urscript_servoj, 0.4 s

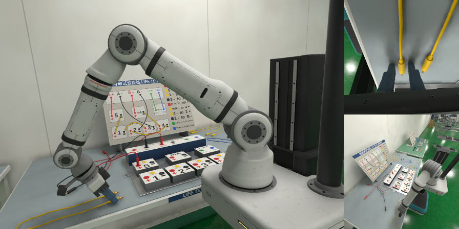R joints 24 47 103 -19 58 -20, 438 -238 16, -50 -7 -87, 16 -99 -1, 23. Torso joints 512. Base. Camera 478 441 421, -38 -91 -19, -91 40 -7
servoj([0.4266, 0.8129, 1.7970, -0.3271, 1.0095, -0.3486])
rq_move(203)
set_torso([0.512])
set_base([0.000, 0.000, 0.0000])

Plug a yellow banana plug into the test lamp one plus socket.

servoj([0.4074, 0.8652, 1.7267, -0.3519, 1.1300, -0.3246])
set_base([0.000, 0.000, 0.0002])
